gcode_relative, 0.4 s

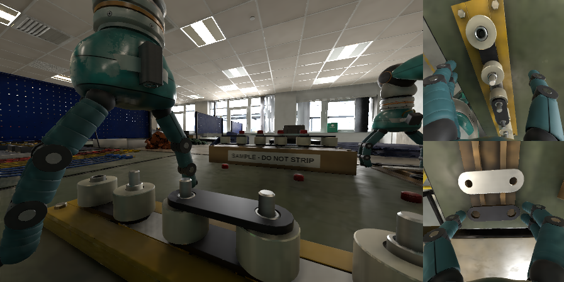R 614 -496 23, 0 -1 -100, 39 92 -1, 100, tips 0 -59 146, 12 57 147, -12 58 147. L 333 83 43, 1 0 -100, 78 -63 1, 126, tips 0 73 146, 12 -72 147, -12 -74 147. Base. Camera 185 2 103, 100 3 -5, 3 -100 0

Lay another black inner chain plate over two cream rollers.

T1 G91 G1 X0.0 Y0.0 Z0.0 A0.0 B0.0 C0.0 S87.2
T1 M100 (thumb) 0.0 4.7 0.5
T1 M100 (index) 0.0 -8.5 0.5
T1 M100 (middle) 0.0 -6.1 0.4
T2 G91 G1 X4.2 Y1.6 Z19.6 A0.0 B0.0 C-0.3 S105.4
T2 M100 (thumb) 0.0 -13.9 -0.1
T2 M100 (index) 0.0 14.9 0.3
T2 M100 (middle) 0.0 14.3 0.2
